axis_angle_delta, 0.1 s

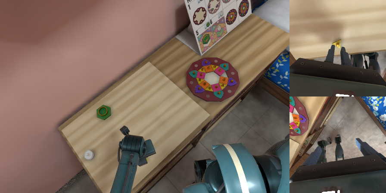R 371 -189 1053, 0 0 -100, 0 -100 0, 110. L 171 447 887, 1 0 -100, 30 -96 1, 20. Base. Camera 45 357 1668, 44 8 -89, -5 -99 -11

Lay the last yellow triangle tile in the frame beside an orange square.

right position: 0.0 0.0 0.0
left position: 0.0 0.0 -0.5
base: 0.0 0.0 0.0
